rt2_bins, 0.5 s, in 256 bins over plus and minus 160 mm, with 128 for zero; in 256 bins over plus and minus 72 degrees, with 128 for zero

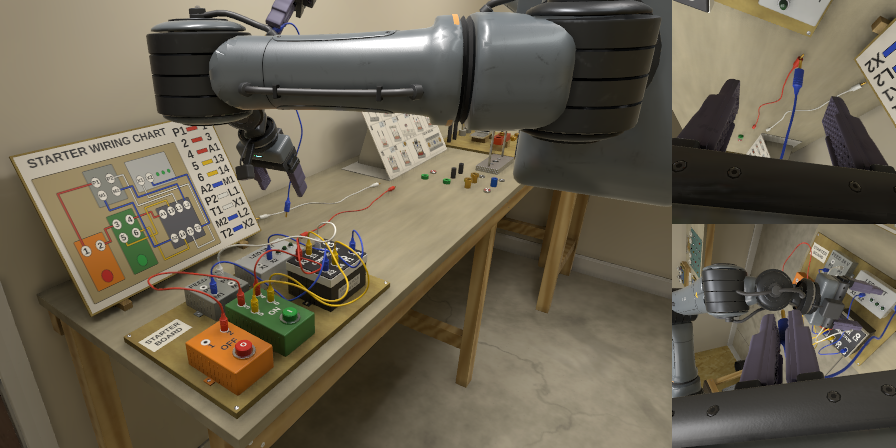R 570 -107 1303, 0 77 -64, 43 -58 -69, 10. L 533 -49 1008, 0 -49 -87, 100 1 -1, 75. Base. Camera 33 709 1353, 40 -81 -43, -89 -45 0

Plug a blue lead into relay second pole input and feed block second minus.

0 128 128 142 128 128 128 254 129 127 122 128 128 128 50 128 128 128
